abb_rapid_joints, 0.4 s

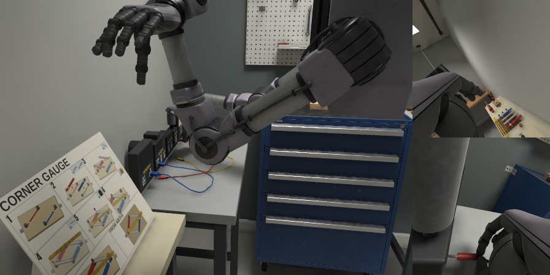R joints 41 17 50 154 83 -78, 630 -456 44, 26 -7 -96, -27 -96 0, 0, tips 15 36 108, 21 51 109, 5 45 65, -12 42 58, -28 40 52. L joints 48 -5 117 -81 -107 19, 407 406 497, 12 51 -85, -6 -85 -52, 96, tips 15 12 123, 26 -105 124, 5 -106 125, -16 -106 122, -40 -102 103. Torso joints 527. Base. Camera 95 929 571, 29 -90 -32, -95 -31 0
T_ROB_R: MoveAbsJ [41.4,16.7,50.3,154.2,83.0,-78.3], vmax, fine, tool0;
T_ROB_R: g_MoveTo 0.0;
T_ROB_R: Set_thumb [14.6,36.2,108.4];
T_ROB_R: Set_index [21.2,50.9,109.3];
T_ROB_R: Set_middle [5.0,44.8,64.5];
T_ROB_R: Set_ring [-11.7,42.0,57.5];
T_ROB_R: Set_little [-27.6,39.7,52.1];
T_ROB_L: MoveAbsJ [47.9,-4.6,117.5,-80.9,-106.6,19.4], vmax, fine, tool0;
T_ROB_L: g_MoveTo 96.0;
T_ROB_L: Set_thumb [15.0,12.0,123.1];
T_ROB_L: Set_index [25.9,-105.4,124.4];
T_ROB_L: Set_middle [5.0,-106.2,125.3];
T_ROB_L: Set_ring [-16.1,-106.4,121.7];
T_ROB_L: Set_little [-39.7,-102.0,103.2];
Set_torso [526.6];
Set_base [0.0,0.0,0.0];

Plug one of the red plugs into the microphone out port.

T_ROB_R: MoveAbsJ [44.4,16.0,45.5,152.9,81.2,-77.4], vmax, fine, tool0;
T_ROB_R: g_MoveTo 0.2;
T_ROB_R: Set_thumb [15.8,41.1,106.1];
T_ROB_R: Set_index [21.2,46.5,106.9];
T_ROB_R: Set_middle [5.0,44.9,64.6];
T_ROB_R: Set_ring [-11.7,42.0,57.6];
T_ROB_R: Set_little [-27.3,39.5,51.8];
T_ROB_L: MoveAbsJ [48.0,-4.5,117.3,-80.8,-106.6,19.5], vmax, fine, tool0;
Set_base [0.1,0.1,0.0];
